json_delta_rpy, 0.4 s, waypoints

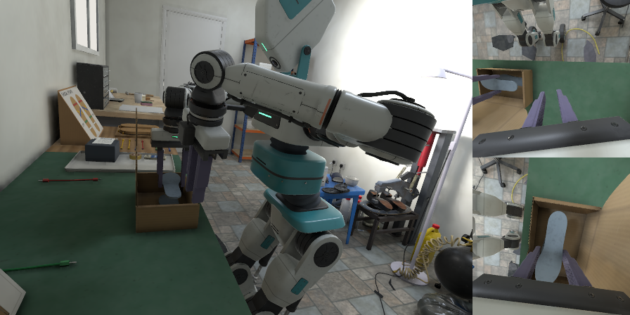R 442 23 91, -1 -1 -100, 100 2 -1, 57. L 424 292 182, 0 -24 -97, -19 95 -24, 30. Base. Camera 539 824 422, -34 -90 -27, -94 31 12

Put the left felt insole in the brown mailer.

{"right": {"position": {"x": 0.6, "y": 1.5, "z": -60.8}, "rotation": {"roll": 0.3, "pitch": -0.4, "yaw": -0.1}, "grip": 0.34}, "left": {"position": {"x": 0.0, "y": -0.4, "z": 0.3}, "rotation": {"roll": -0.1, "pitch": 0.0, "yaw": 0.0}}, "base": {"forward": 0.1, "left": 0.1, "turn_left": 0.0}}
